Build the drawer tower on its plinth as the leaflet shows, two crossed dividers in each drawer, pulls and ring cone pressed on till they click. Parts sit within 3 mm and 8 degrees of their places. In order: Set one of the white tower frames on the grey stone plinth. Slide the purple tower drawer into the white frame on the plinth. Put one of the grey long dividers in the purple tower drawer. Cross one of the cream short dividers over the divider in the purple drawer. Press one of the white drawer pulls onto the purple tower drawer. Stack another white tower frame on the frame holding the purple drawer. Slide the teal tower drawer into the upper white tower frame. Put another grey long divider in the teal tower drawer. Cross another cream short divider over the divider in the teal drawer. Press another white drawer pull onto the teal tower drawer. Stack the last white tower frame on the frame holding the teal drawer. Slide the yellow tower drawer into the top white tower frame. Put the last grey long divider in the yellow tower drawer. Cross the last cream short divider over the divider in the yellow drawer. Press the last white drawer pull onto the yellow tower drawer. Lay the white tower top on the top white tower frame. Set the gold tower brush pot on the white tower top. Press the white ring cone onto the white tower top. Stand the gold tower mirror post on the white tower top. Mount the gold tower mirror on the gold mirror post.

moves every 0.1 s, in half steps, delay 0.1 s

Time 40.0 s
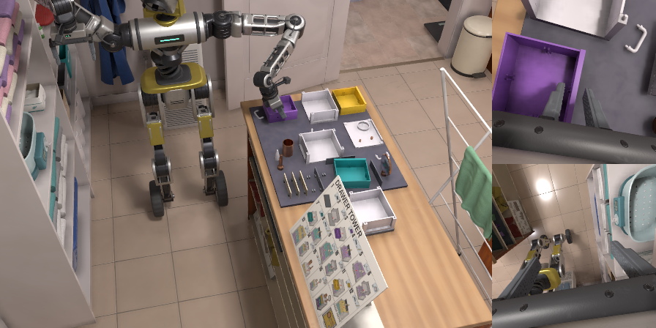C547 R351776633500600500402500479110e317744692 L537876675541591510523500403030e548804730

hold
L500500500500500500470
hold
hold
hold
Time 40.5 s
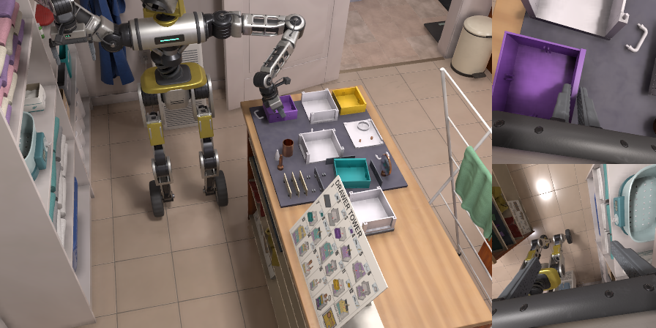C547 R351776633500600500402500479110e317744692 L537876675541591510523500403007e548804730

hold
hold
L500478500
L500454500
L500424500
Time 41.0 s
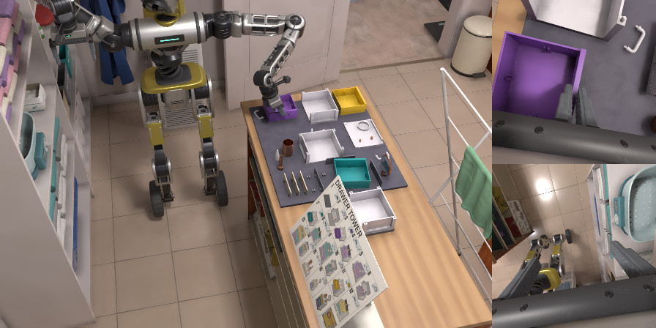C547 R351776633500600500402500479110e317744692 L537873675541591509523500403008e548804730

L502402498500504500500
L514394494500518500500
L526398488502534498500
L540416482502552498500
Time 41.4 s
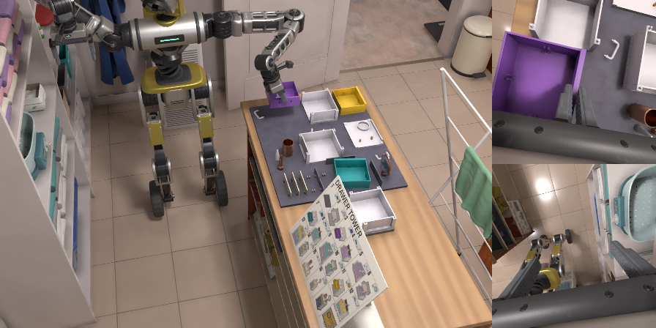C547 R351776633500600500402500479110e317744692 L539853674541591505514499401008e548801735

L550436478500566500500
L554446476500574500500
Re498500500 L554448476500576498500e488506548
L552450476500576498500
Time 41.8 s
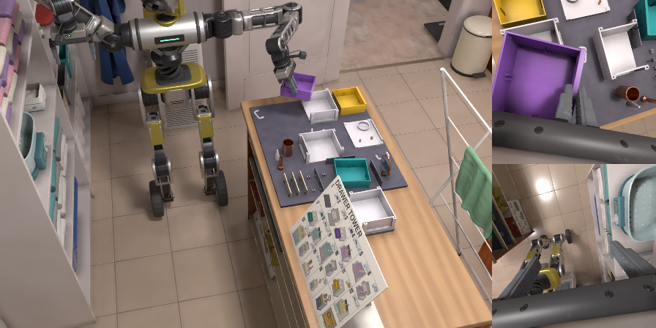C547 R351776633500600500402500479110e317744692 L549839669539591485466500406008e546799745

L550450476500576500500
L550450478502576500500
L548450478500576498500
L544454480500570498500
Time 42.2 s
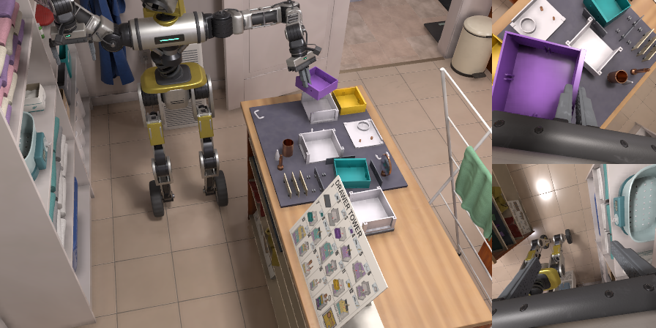C547 R351776633500600500402500479110e317744692 L560829664525591467421499438008e544800751

L540460482500562498500
L530486488500546498500
L518512492500530498500
L508532498500514498500
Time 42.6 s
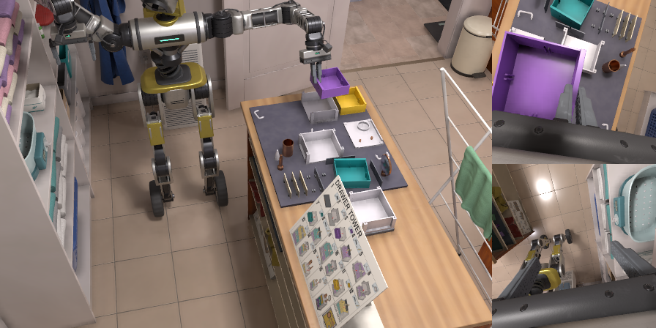C547 R351776632500600500402500479110e317744692 L568823661510591459403499474008e545799749

L502536500
L500524502
hold
hold
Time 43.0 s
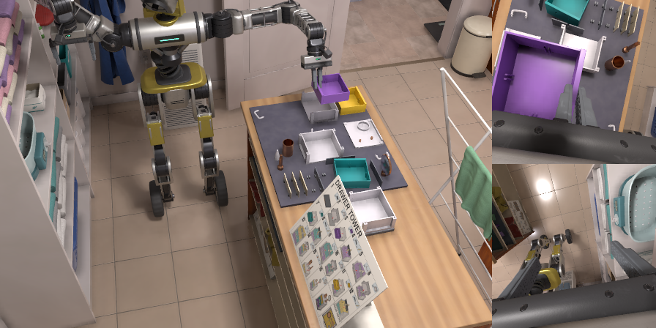C547 R351776633500600500402500479110e317744692 L568829661509590458403500478008e545800750

hold
B502500500
B508500500
B517500500
L500500496 B526500500
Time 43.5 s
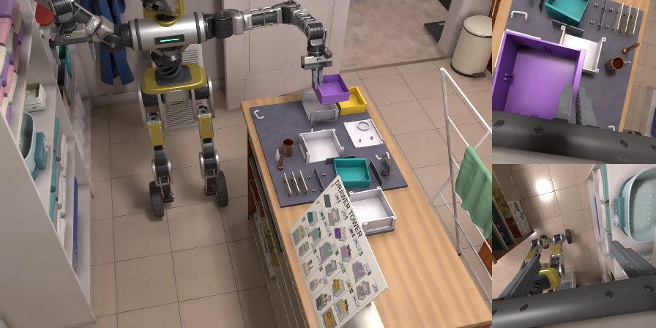C547 R351776631500600500402500479110e317744691 L568829659509590458403500478008e545800749

B535500499
B542500499
B549500500
B555500500
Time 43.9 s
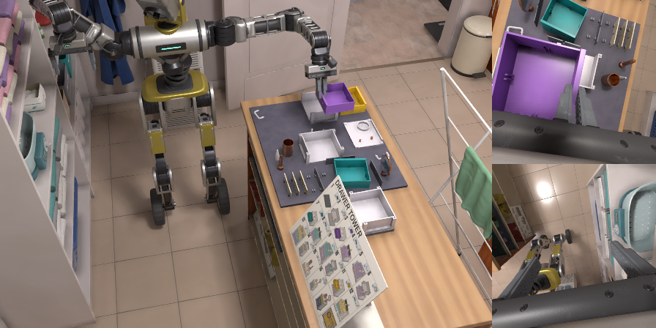C547 R354776616500600500402500480110e320744677 L572829643509590458402500478008e548800735

B561500499
B565500499
B568500499
B570500499
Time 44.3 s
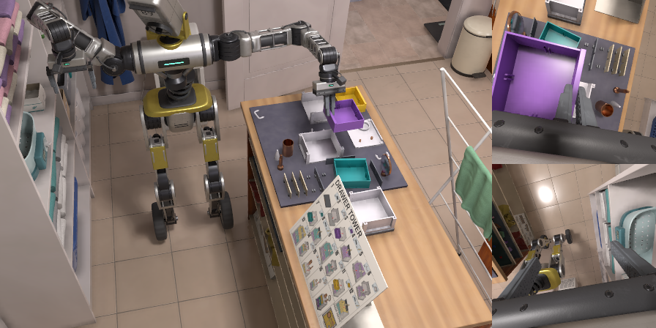C547 R360776590500600500402500480110e325744653 L577829617509591458402500478008e553800710

B571500499
B571500500
B570500500
B568500499
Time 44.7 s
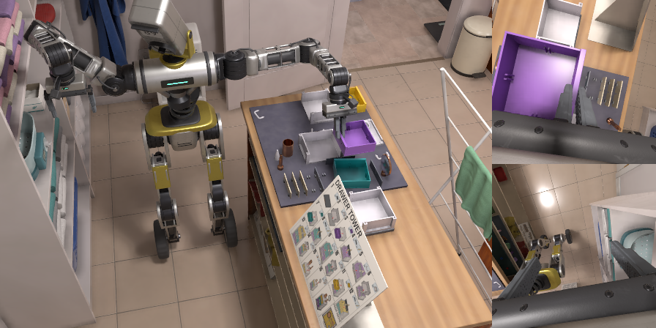C547 R366776560500600500402500480110e331744623 L583829587509591459402500478008e559800681

B565500499
B560500499
B555500499
B548500499
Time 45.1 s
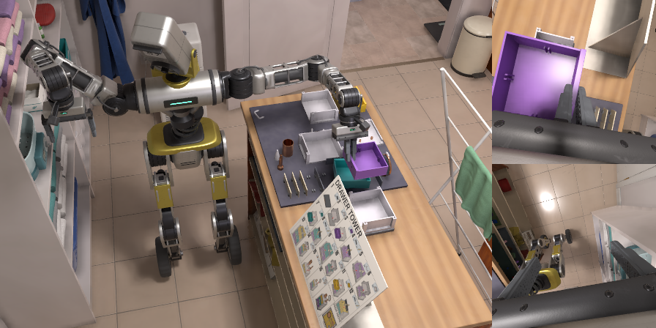C547 R371776534500600500402500480110e336744596 L588829560509591459402500478008e565800653

B541500500
B533500500
B525500500
B517500500
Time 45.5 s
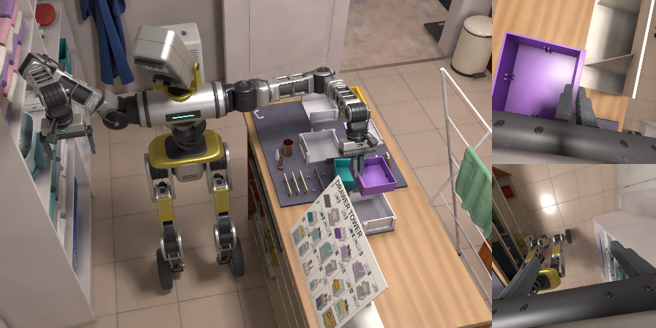C547 R374776517500600500402500480110e340744579 L591829544509591459402500479008e568800635

hold
hold
hold
hold
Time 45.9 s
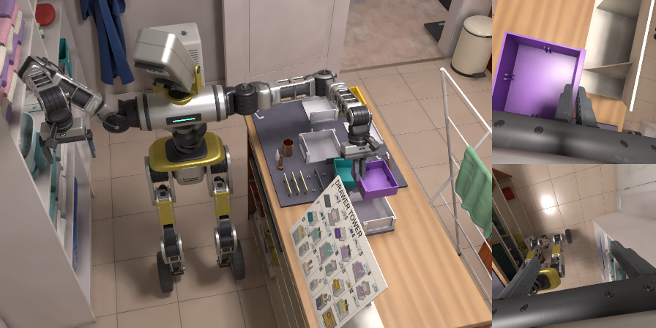C547 R374776515500600500402500480110e341744574 L592829541509591458402500478008e569800631

hold
hold
hold
L500514502
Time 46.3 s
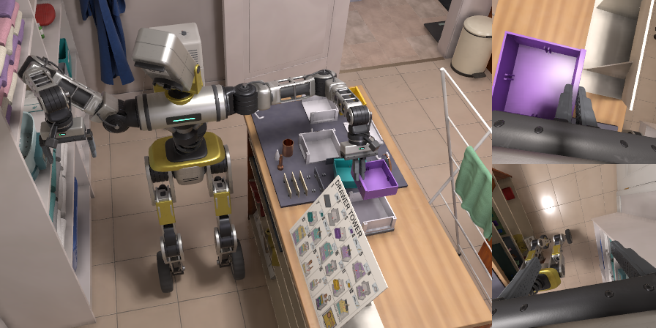C547 R374776515500600500402500480110e341744574 L592829541509591458402500478008e569800631

L498534504
L498558506
L498572508
L498574506
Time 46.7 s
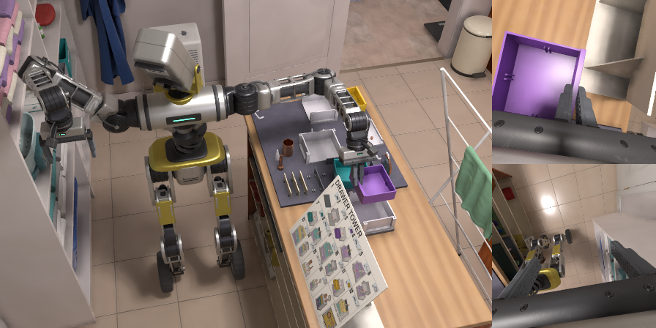C547 R374776515500600500402500480110e341744574 L592838542509590458402500478008e568800633

L500568504
L500564502
L498560502
L498548502
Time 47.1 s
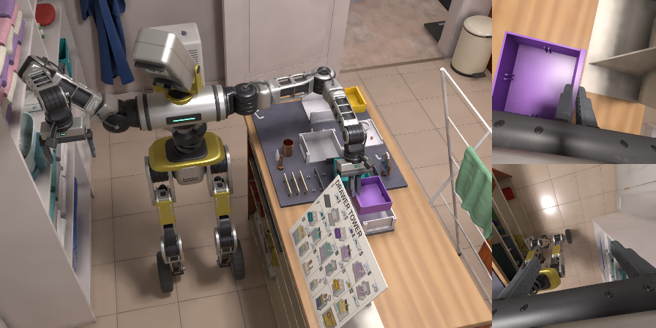C547 R374776515500600500402500480110e341744574 L591853542509590458402500479008e568799635

L500534500
L500516500
L500504500
hold
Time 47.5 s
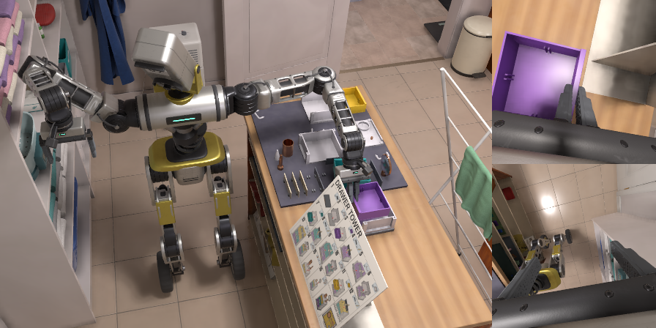C547 R374776515500600500402500480110e341744574 L591859542509590458402500479008e568799634

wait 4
L500498502
hold
hold
hold
L500502500
L500506498500498500500
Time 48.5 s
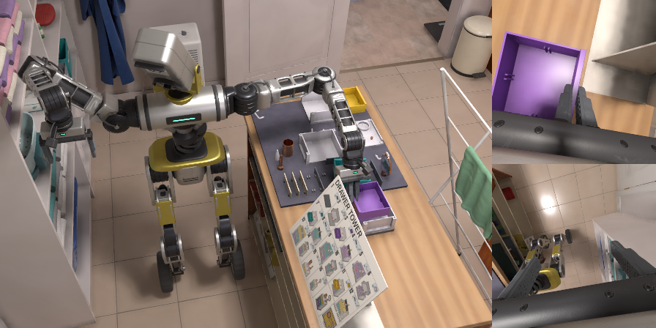C547 R374776515500600500402500480110e341744574 L591859543509591458402500478008e568799635

L500510498
L500512500
L500512502502500500500
L500510500
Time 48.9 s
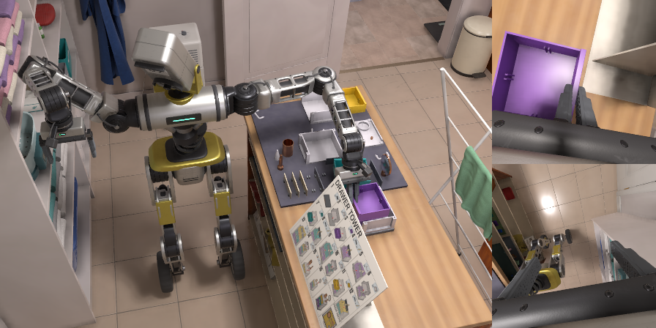C547 R374776515500600500402500480110e341744574 L591861542509591459403499478008e568799634

L500508500500500500500
hold
hold
hold
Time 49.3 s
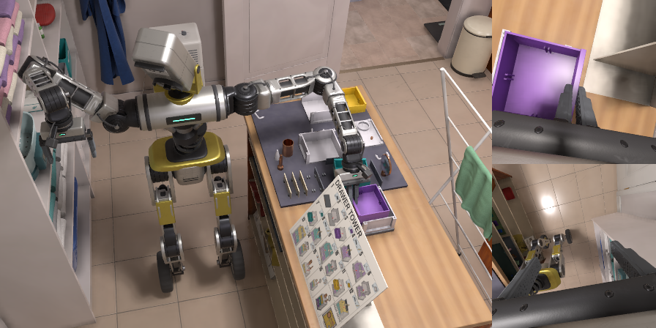C547 R374776515500600500402500480110e341744574 L591863543509591459403499478008e568799634

L500516500
L500532500
L502542500
L504540502
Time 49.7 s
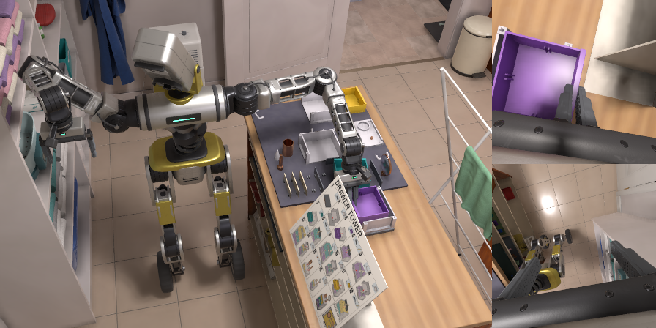C547 R374776515500600500402500480110e341744574 L591866543509591459403499478008e568799633

L512528504
L522514506
L524506506
L520502506
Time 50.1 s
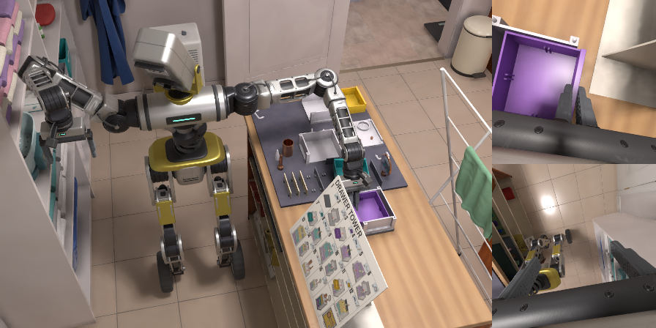C547 R374776515500600500402500480110e341744574 L594872543509591459403499478008e569799631

L512500502
hold
L500500500
hold
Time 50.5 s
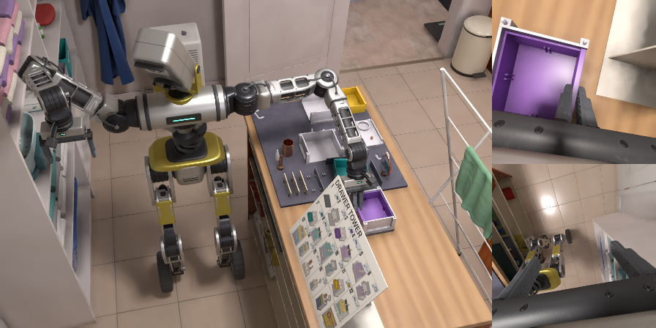C547 R374776515500600500402500480110e341744574 L597873544509591459403499478008e569799631

hold
hold
L500500500500500500512
hold
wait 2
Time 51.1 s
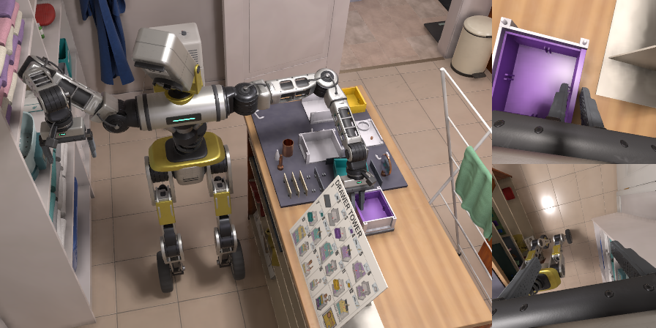C547 R374776515500600500402500480110e341744574 L597873544509591459403500478020e569799631

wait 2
L500480500
L500460500e498504512
L500442502e496504516
L504436508502500500495e496502516
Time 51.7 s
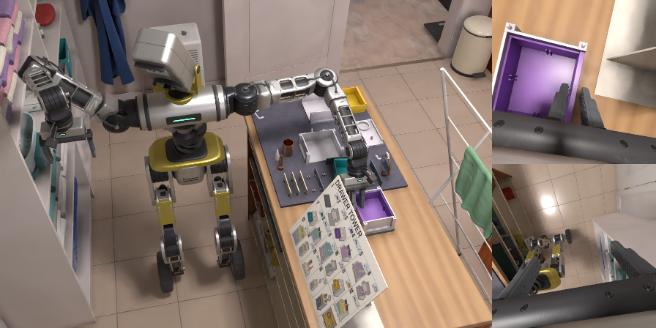C547 R374776515500600500402500480110e341744574 L597869544509591459403500478020e569799632

L514452526508500502500e496498516
L526474550512500504500e494500516
L538492574518500504500e492500520
L546500588522502506500e492500520
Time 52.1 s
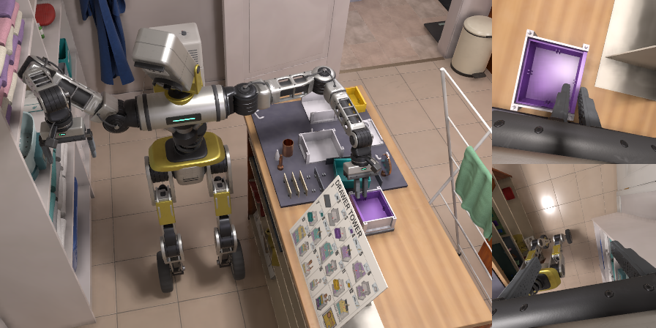C547 R374776515500600500402500480110e341744574 L600859549508593463403499478015e567800636

L550502596524502506500
L550502598524500506500
L550504598524500504500
L550502596524500504500
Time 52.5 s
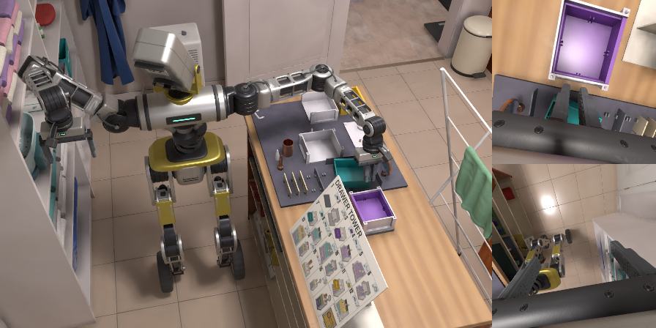C547 R374776515500600500402500480110e341744574 L610859569504598479402499478015e566799639

L548502594524500504500
L544506586522500504500
L532520564516500504500
L520536540510500502500
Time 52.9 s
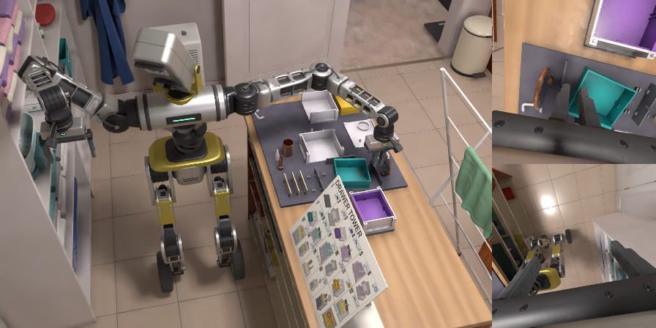C547 R374776515500600500402500480110e341744574 L620860589501600495402500478015e566798639

L510540518506500500500
L502536506
L500522500
hold
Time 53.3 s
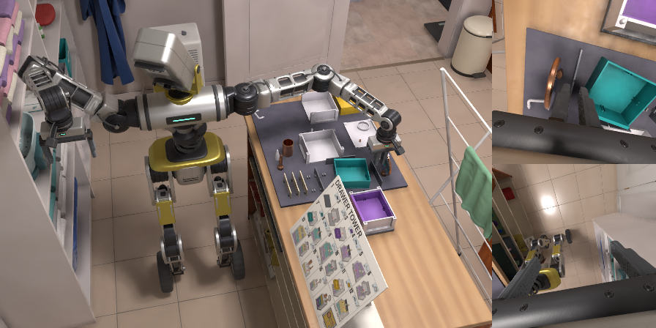C547 R374776515500600500402500480110e341744574 L623867594499600500402500479015e567798637

hold
hold
L500512500
L500528502
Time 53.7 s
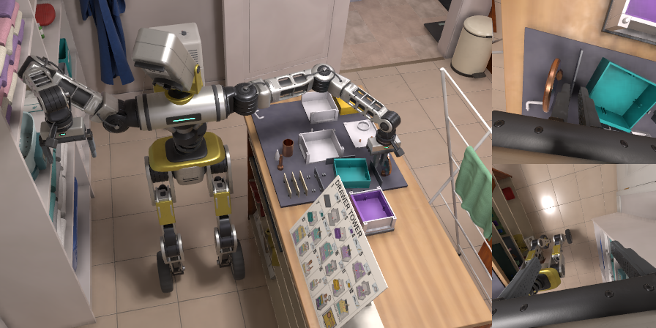C547 R374776515500600500402500480110e341744574 L623868594500600500402500478015e567798637

L500538502
L500540502
L498534500
L500524500
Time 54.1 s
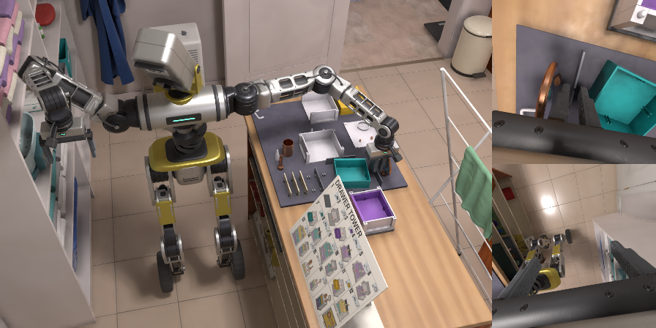C547 R374776515500600500402500480110e341744574 L623876595500600500402500478015e568799635

L500512500
hold
hold
L500500500500502500485
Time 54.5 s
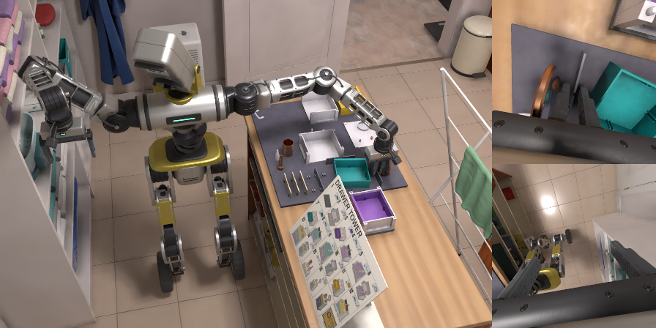C547 R374776515500600500402500480110e341744574 L623879594500600500402500478015e568799634

hold
L500500500
hold
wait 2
L500484500
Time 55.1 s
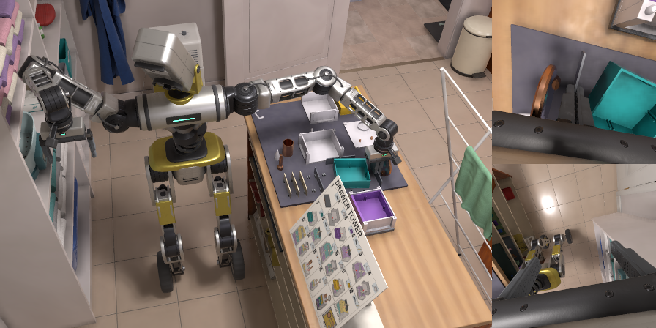C547 R374776515500600500402500480110e341744574 L623878594500600500402500479002e568799634

L500466500e496502516
L500448500e492502518
L500438498
L498430488500500500500
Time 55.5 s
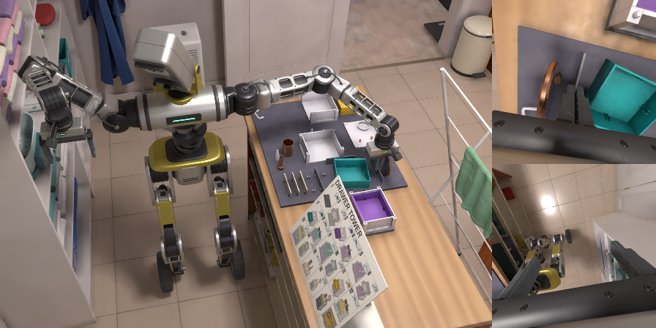C547 R374776515500600500402500480110e341744574 L623872594500600500402500479002e567799636

L492430472
L484448444498500500500
L480472420496500500500
L476486404496500500500
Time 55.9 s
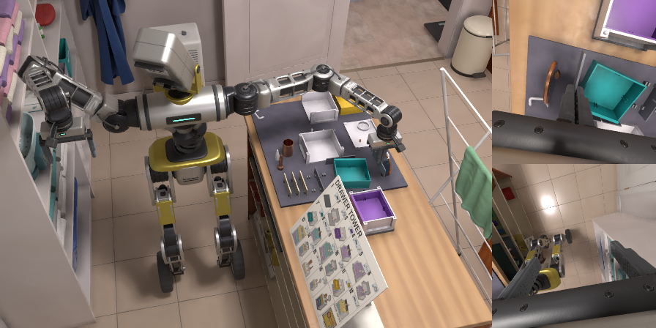C547 R374776515500600500402500480110e341744574 L621858588500600499402500479002e567798636

L474490398496498498500
L474490396496498498500
L474490398494500500500
L476490404494500500500
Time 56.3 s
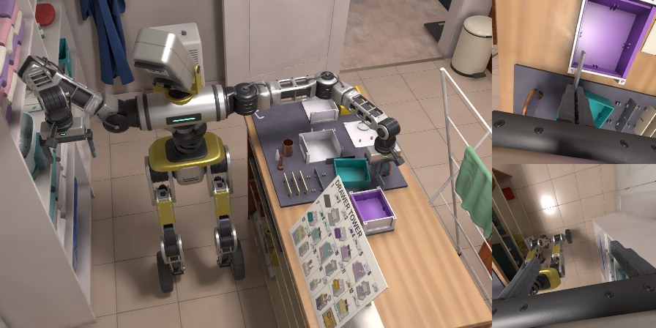C547 R374776515500600500402500480110e341744574 L616856567501600497402500478002e570799626

L478494412
L484512436
L490532460498500498500
L496540482
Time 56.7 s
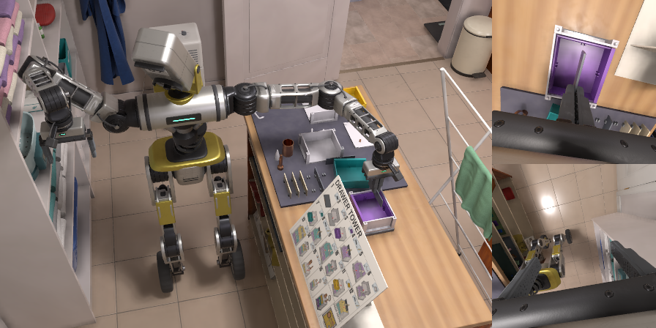C547 R374776515500600500402500480110e341744574 L611855549501600494402500478002e572800614

L498536494498500500500
L500522500
hold
hold
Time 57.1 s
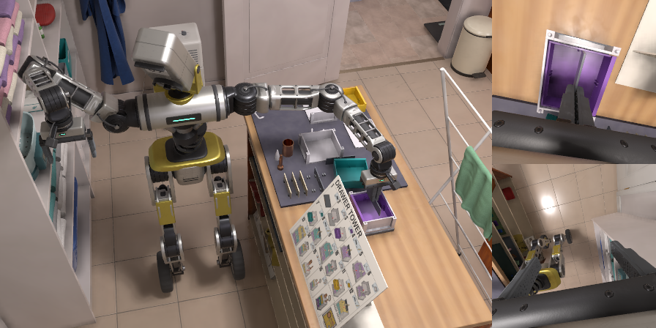C547 R374776515500600500402500480110e341744574 L610862547501600493402500478002e572801612

hold
L500500500
L500506500500498500500
L498510500
L498510500
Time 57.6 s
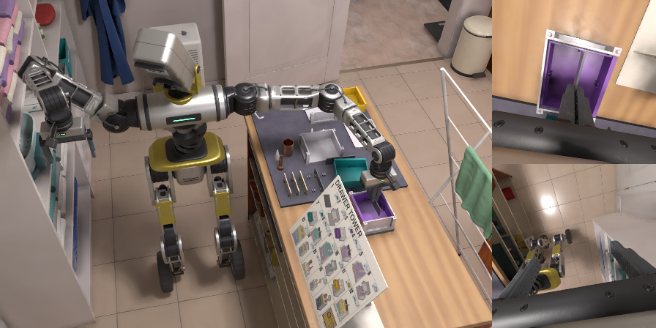C547 R374776515500600500402500480110e341744574 L610863547501600493403500477002e572801612

L500508502
L500508502
L500508502
L500506502
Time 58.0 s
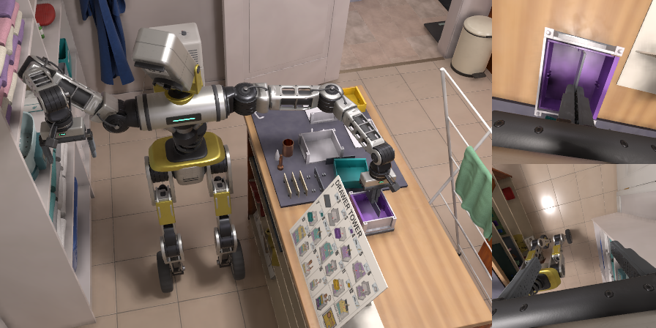C547 R374776515500600500402500480110e341744574 L610865547501600493403500477002e572801612

L500506502502500500500
L500508500504500500500
L500508500506500500500
L500508498510500502500
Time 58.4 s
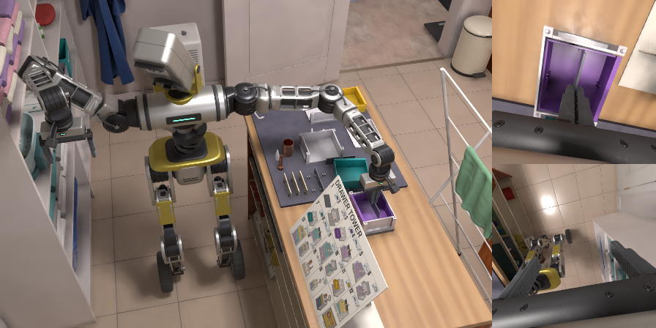C547 R374776515500600500402500480110e341744574 L610867547501600495403500477002e572802612

L500508498510500502500
L500510498
L502512500502500500500
L500512500
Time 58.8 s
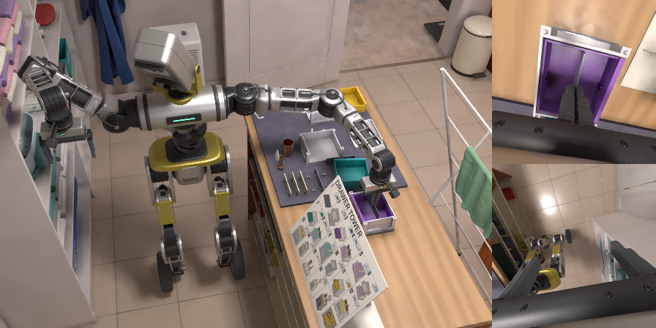C547 R374776515500600500402500480110e341744574 L610869547501600500403501477002e572803608

L500510498
L500514500
L500518500
L500518500
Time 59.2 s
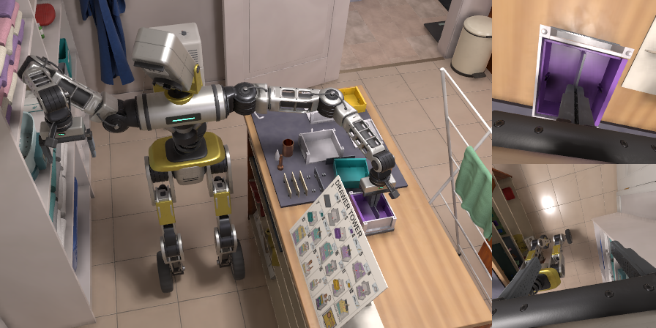C547 R374776515500600500402500480110e341744574 L610870547501600499403501477002e572803608

L502500500500500500500
L500494500498500500500
L500494500
hold
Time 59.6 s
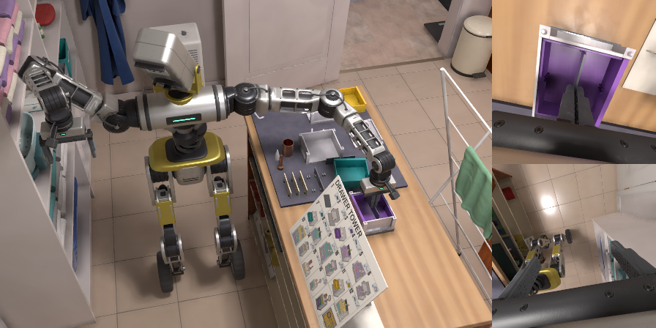C547 R374776515500600500402500480110e341744574 L610870547500600500403500477002e572803608

hold
hold
L498494500500500500500
L498490500
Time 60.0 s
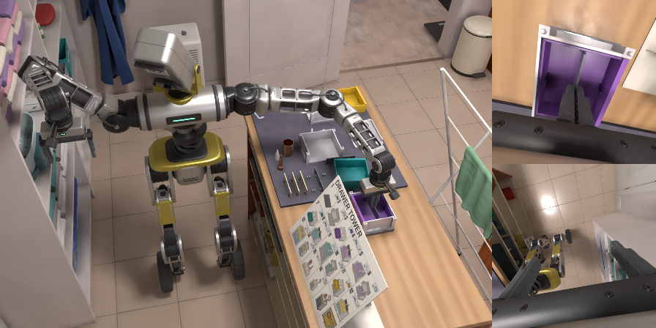C547 R374776515500600500402500480110e341744574 L610870547500600500403500478002e572803607

L500492500
hold
hold
hold
L500500500504500500500
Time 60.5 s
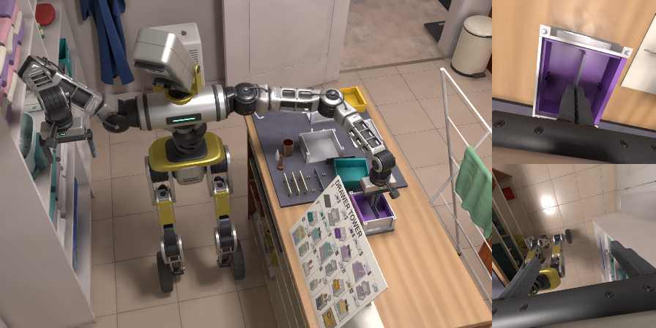C547 R374776515500600500402500480110e341744574 L610869547500600500403500478002e572803608

L500500500510500502500
L500502498512502502500
L500504498508502502500
L500504500
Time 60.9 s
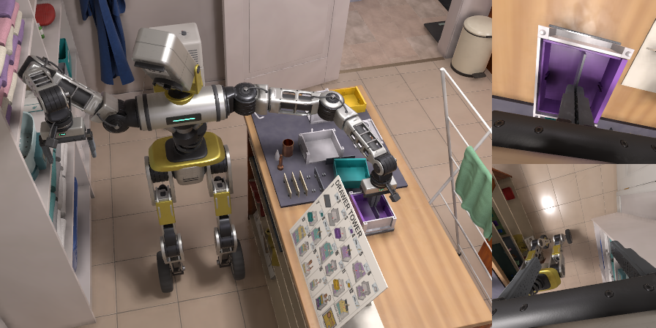C547 R374776515500600500402500480110e341744574 L610869547499600506402501478002e572804604

L502504502502500500500
hold
L498502500
L496502500
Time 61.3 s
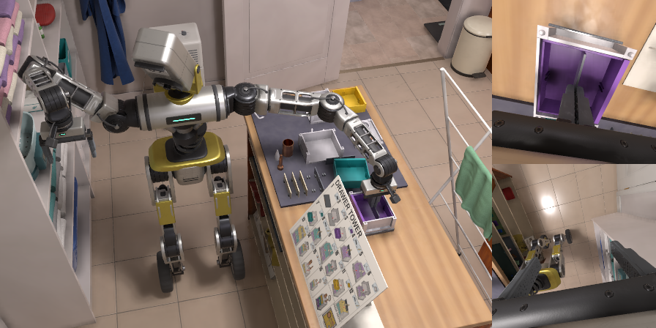C547 R374776515500600500402500480110e341744574 L610870547499600508402501478002e572804603

L498506500
L502508500
L502510500
L500510500
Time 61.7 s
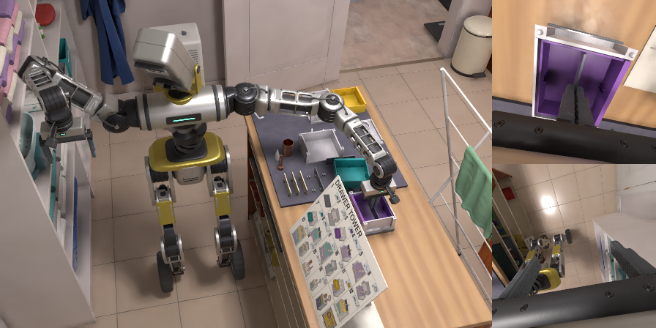C547 R374776515500600500402500480110e341744574 L610871547499600507402501478002e572804603

L500510500
L500510500
L500510500
L500510500
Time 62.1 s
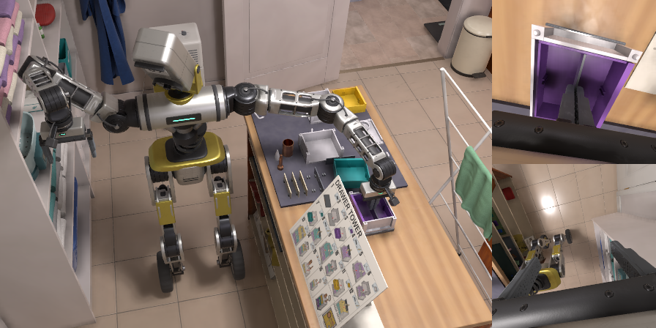C547 R374776515500600500402500480110e341744574 L610873547499600508402501479002e572805602

L500508500
L500506500
hold
hold
